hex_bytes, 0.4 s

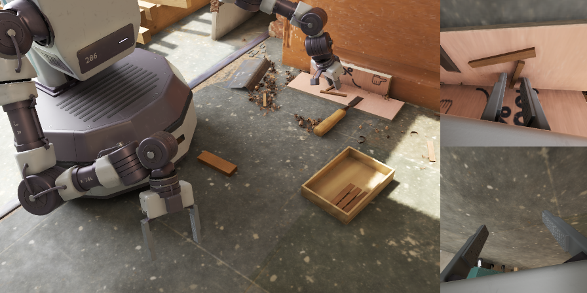R -181 759 529, 4 88 -48, 82 24 52, 104. L 340 847 1242, 37 90 23, -53 0 85, 26. Camera 862, -7 66 75, 99 10 0

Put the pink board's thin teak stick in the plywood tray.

7FD8017FC80080080000081180881F800800800FF0
